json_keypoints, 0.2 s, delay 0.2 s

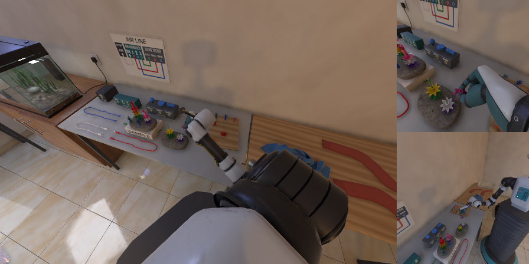R 492 -322 139, 34 36 -87, 73 -68 1, 1, tips 15 34 124, 16 57 126, 6 44 69, -10 41 61, -21 40 55. Base. Head -40 51. Camera 54 -52 705, 48 -40 -78, -64 -77 0
{"arm": {"points": [450.8, -364.6, 242.7, 484.4, -314.5, 138.4, 500.0, -329.1, 138.6], "thumb": [15.2, 33.9, 124.4], "index": [15.9, 56.8, 125.8], "middle": [6.5, 43.7, 69.3], "ring": [-9.8, 40.8, 61.2], "little": [-21.4, 40.2, 55.5]}, "base": [0.0, 0.0, 0.000], "head": [-0.691, 0.884]}

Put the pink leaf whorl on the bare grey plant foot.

{"arm": {"points": [458.8, -354.8, 243.5, 489.6, -302.9, 139.4, 504.9, -315.8, 139.3], "thumb": [16.0, 39.4, 123.3], "index": [16.9, 51.9, 124.7], "middle": [6.4, 43.7, 70.4], "ring": [-10.3, 40.7, 62.1], "little": [-20.7, 39.7, 56.6]}}
